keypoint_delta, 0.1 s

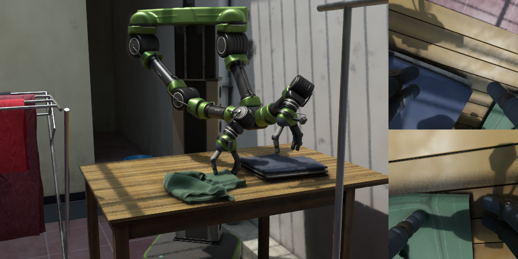R 120 508 1788, -6 100 -2, 94 6 33, 63, tips 0 -40 145, 12 39 147, -12 40 147. L 343 383 1656, 0 100 0, -82 0 -57, 76, tips 0 47 145, 12 -46 147, -12 -46 147. Base. Camera 1328, 0 18 98, 100 1 0

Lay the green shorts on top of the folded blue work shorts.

R497501499506500502489500496t500505500i500495500m500495500 L500500500496500497504500502t500500500i500500500m500500500 B500500500
